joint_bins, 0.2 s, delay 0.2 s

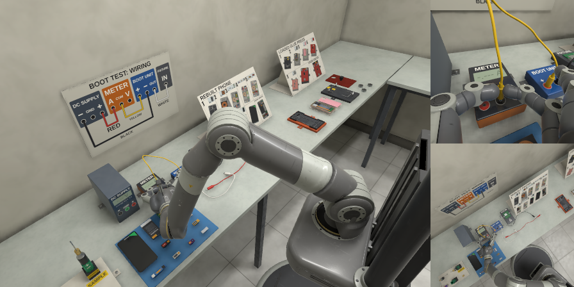R joints -26 50 4 108 95 -79 89, 712 94 888, 77 -56 -31, -59 -81 -1, 4, tips 0 -17 157, 30 94 177, 0 10 161, -30 105 172. Torso joints 716. Base. Camera 84 592 1721, 43 -64 -63, -85 -52 -6

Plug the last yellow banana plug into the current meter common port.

128 130 128 128 128 128 129 0 128 129 127 128 128 128 128 127 126 128 128 128 128 128 128 128
